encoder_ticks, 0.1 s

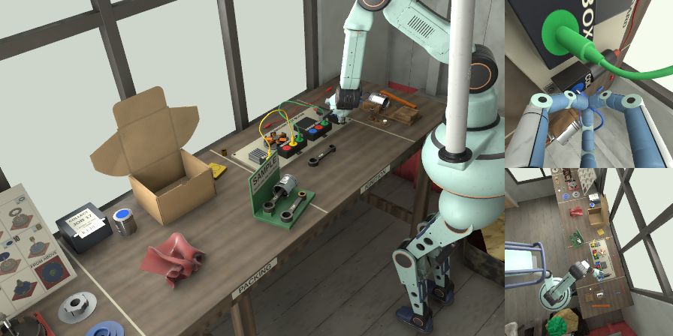R joints -28 41 128 77 -54 -8, 449 35 68, 56 -57 -60, 43 -42 80, 7, tips 0 -9 131, 7 3 134, -16 7 136. Torso joints 300. Base. Camera -496 1326 947, 62 -53 -58, -70 -70 -11
1730,2513,3504,2929,1430,1953,7,0,-9,131,7,3,134,-16,7,136,300,0,0,2048

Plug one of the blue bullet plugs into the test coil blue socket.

1731,2521,3500,2926,1430,1957,0,0,-7,129,-3,-2,127,-2,1,127,300,0,0,2048
